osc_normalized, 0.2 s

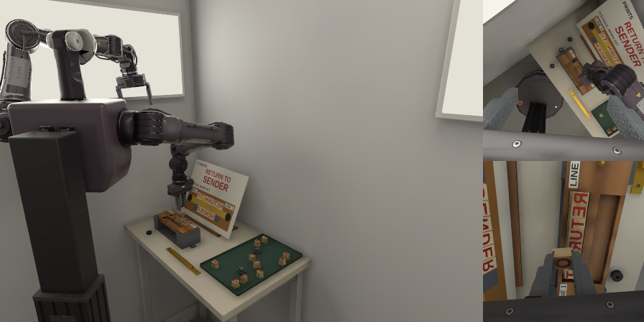R 443 -210 131, 0 0 -100, -81 59 0, 19. L 452 -42 612, 13 -9 -99, 9 -99 10, 110. Base. Camera -884 -577 738, 96 6 -28, 6 -100 -1

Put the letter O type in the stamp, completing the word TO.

[0.152, 0.243, -0.008, -0.001, 0.009, -0.174, 0.81, -0.001, 0.002, 0.000, 0.000, 0.000, 0.000, -1.00, 0.000, 0.000, 0.000]
